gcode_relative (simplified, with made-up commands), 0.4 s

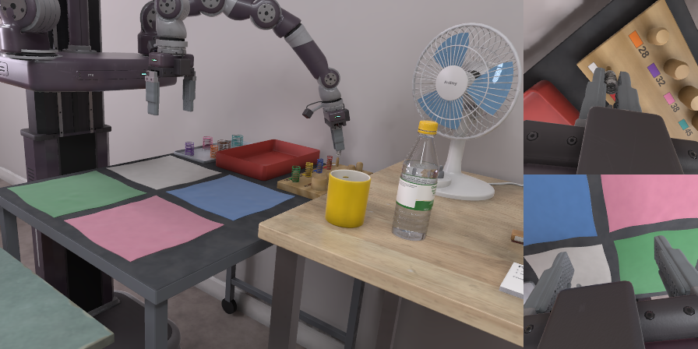R 350 -12 245, 0 0 -100, 0 -100 0, 94. L 482 583 92, 20 18 -96, 69 -73 0, 15. Base. Camera 1158 -701 421, -58 76 -30, 78 62 7

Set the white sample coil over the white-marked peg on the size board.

T2 G91 G1 X-0.4 Y-0.4 Z-8.5 A0.0 B0.0 C0.0 S12.6
